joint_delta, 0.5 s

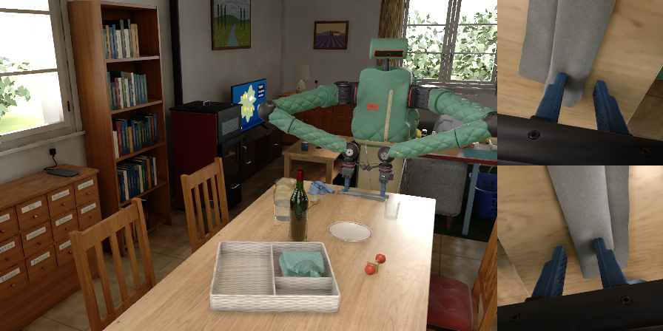R joints 84 39 -116 129 64 -71 4, 513 -89 25, 3 0 -100, 100 5 3, 33. L joints 87 39 -120 130 64 -68 10, 507 97 24, 2 1 -100, -100 -5 -2, 33. Torso joints 702. Base. Camera 2655 321 811, -87 -40 -30, -42 91 0

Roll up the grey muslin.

R496498492491490512499490 L490499497491488506498491
